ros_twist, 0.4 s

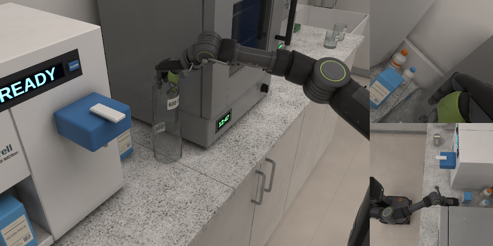R 717 -84 255, 21 -1 -98, 98 -4 21, 14, tips 20 30 111, 19 70 113, 6 50 71, -12 46 64, -26 44 58. Camera 117 624 747, 50 -67 -56, -81 -59 -1

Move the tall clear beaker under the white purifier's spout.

twist: {linear: {x: -0.020, y: 0.035, z: 0.010}, angular: {x: 0.00, y: 0.01, z: 0.10}}
gripper: {position: 0.073}
thumb: {thumb_x: 0.000, thumb_y: 0.000, thumb_z: 0.000}
index: {index_x: 0.000, index_y: 0.000, index_z: 0.000}
middle: {middle_x: 0.000, middle_y: 0.000, middle_z: 0.000}
ring: {ring_x: 0.000, ring_y: 0.000, ring_z: 0.000}
little: {little_x: 0.000, little_y: 0.000, little_z: 0.000}
